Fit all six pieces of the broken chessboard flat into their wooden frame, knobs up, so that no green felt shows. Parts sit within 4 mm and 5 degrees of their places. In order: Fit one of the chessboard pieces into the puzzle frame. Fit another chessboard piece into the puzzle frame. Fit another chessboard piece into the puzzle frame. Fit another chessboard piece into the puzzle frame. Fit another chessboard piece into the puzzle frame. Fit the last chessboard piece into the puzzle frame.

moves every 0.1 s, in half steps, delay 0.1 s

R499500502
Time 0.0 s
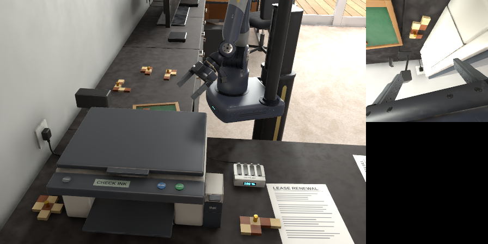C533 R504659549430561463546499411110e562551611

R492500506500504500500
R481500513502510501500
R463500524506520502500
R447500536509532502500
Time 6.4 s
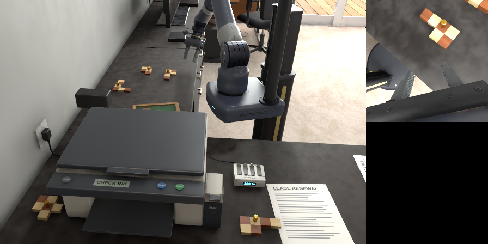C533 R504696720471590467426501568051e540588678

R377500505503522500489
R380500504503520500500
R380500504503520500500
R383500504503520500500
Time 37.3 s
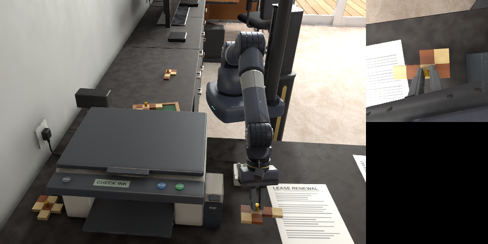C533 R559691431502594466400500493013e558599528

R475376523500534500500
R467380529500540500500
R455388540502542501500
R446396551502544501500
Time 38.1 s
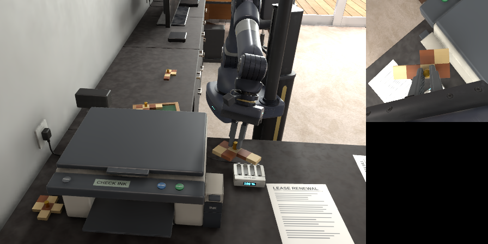C533 R536647452482594471415501553013e554572551

R409466587502544501500
R409478590500544500500
R407488592500544500500
R410494594502546501500
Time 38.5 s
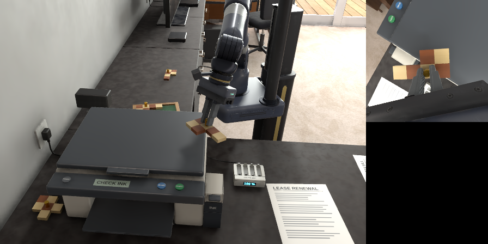C533 R515642471474594478438501578013e549564563

R415498598502544501500
R420500605502544501500
R427500609502544501500
R436498614500546500500
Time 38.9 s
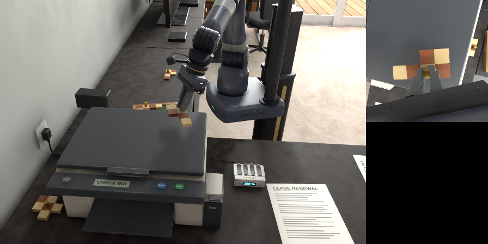C533 R497642493468594489468500595013e546559574

R444498620500546500500
R453498621502544501500
R464498625502544501500
R473498630502546501500
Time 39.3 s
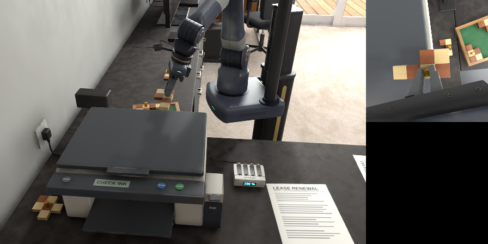C533 R486642519466594500502500600013e547555586

R481500632500546500500
R488500630500544500500
R492504631502544501500
R497510629503544500500
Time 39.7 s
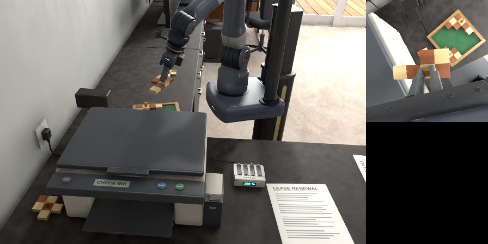C533 R483642548468594512536500593013e552552599

R498520628501544498500
R498532625500544500500
R497546619502544501500
R497560614502546501500
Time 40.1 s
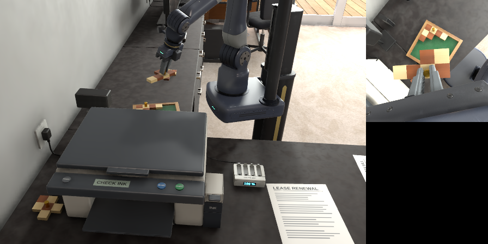C533 R482649575474594522565500576013e556551605

R499578599501544498500
R501592585501544498500
R499602568502540501500
R501612554502536501500
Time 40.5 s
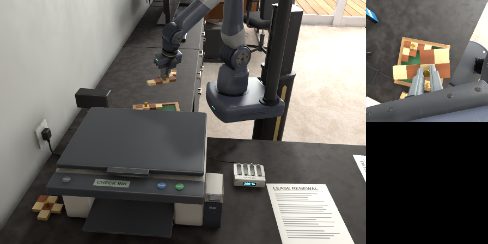C533 R481669595483594529586500550013e545553601

R501616538500528500500
R500612524500520500500
R502596513499512502500
R502578504499506502500
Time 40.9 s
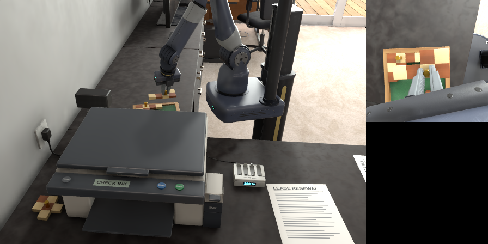C533 R481692601488594532594500535013e522561594

R502554501
R500532500
R501514498
R503504500
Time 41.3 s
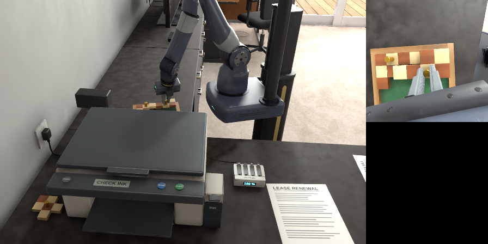C533 R481701601489594532594500534013e514566592

hold
hold
R502502501498500499500
R503506500496500499500
R503508500
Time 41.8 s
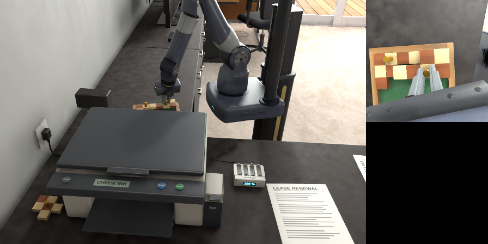C533 R481702601489594531594500534013e513566592

R502508501
R500510500
R500510500
R502510501
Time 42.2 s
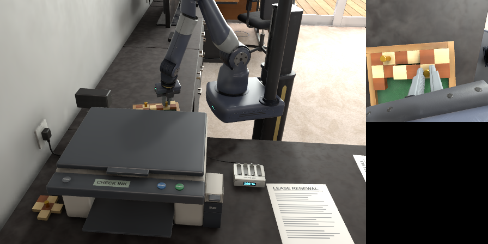C533 R481704600489595530594500534013e511568591

R502510501
hold
hold
hold
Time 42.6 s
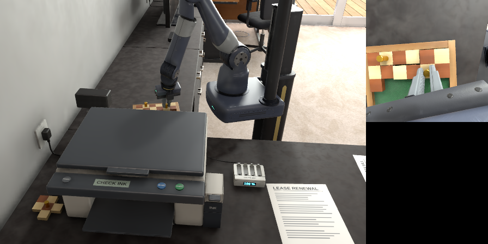C533 R482706600489595530594500534013e510569591

R499502504
R498506506
R499506504
R502504501
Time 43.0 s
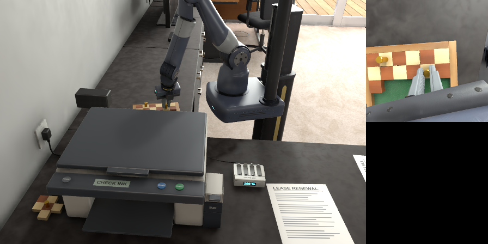C533 R481707601489595530594500534013e508570591

R502502501
hold
hold
R502500501500500500510
R502500501500500500508
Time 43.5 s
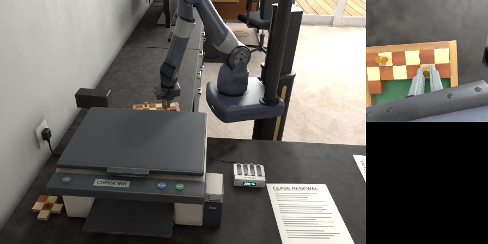C533 R481707601489595530594500534015e508570591

hold
hold
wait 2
R500486500
R500472500
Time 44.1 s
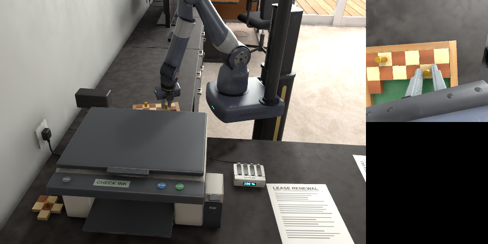C533 R481706601489595530594500534021e509569591

R504460493500496500500
R508454478500490500500
R512462452500476500500
R518476431500462500500
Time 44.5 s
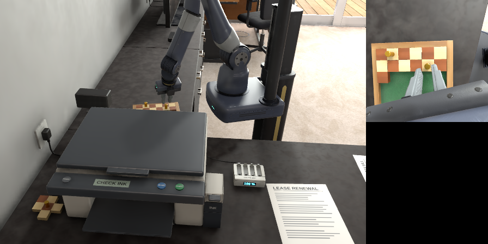C533 R483697595486595529590500543021e519563591

R518488415502452501500
R516496408502446501519
R504500403500444500500
R490500401498444499500
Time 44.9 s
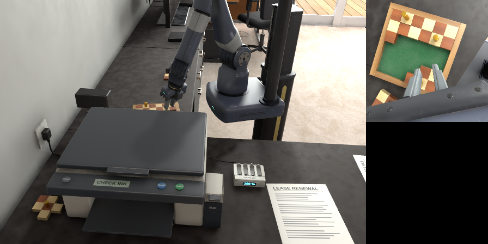C533 R486696575475594523567500575034e526562582

R477500404498444499500
R470500406500446500500
R465500412500450500500
R465500422499454502500
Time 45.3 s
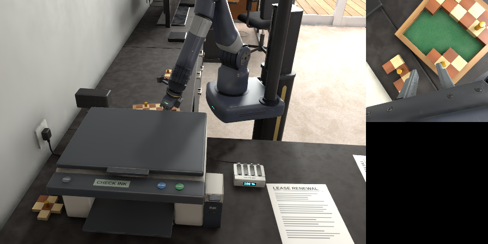C533 R480696554468594511531499595040e526565574

R467502437497466500500
R472506450498478499500
R481512470500488500500
R489516491
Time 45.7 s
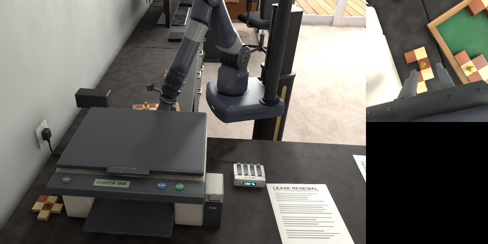C533 R474697542466594505512499599040e523569570

R497510500
R500502503
hold
hold
R500508500
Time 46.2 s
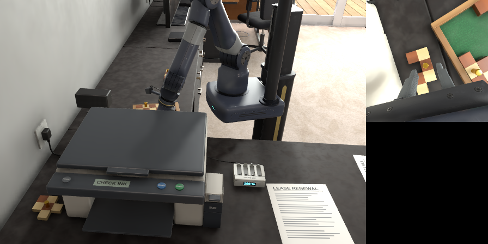C533 R474699542466594505512500599040e522570569

R498518496
R495528496
R490532499
R490530502
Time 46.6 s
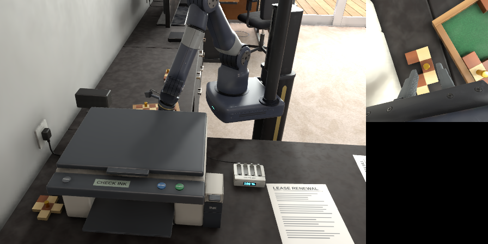C533 R472704541466594505512499599040e518574566

R492524503499500502491
R495518503
R496514502
hold
